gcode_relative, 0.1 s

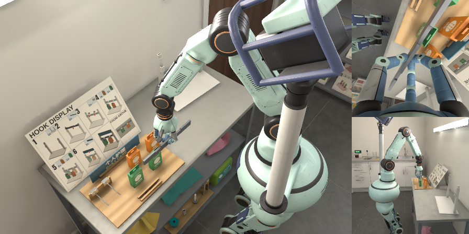R 384 105 162, 0 1 -100, 96 -29 0, 3, tips 0 -14 146, 7 5 145, -4 5 146. Base. Camera -49 792 1264, 32 -56 -77, -89 -46 -3

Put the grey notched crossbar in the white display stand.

G91 G1 X1.5 Y-21.8 Z7.8 A-0.1 B-0.3 C-0.7 S0.0
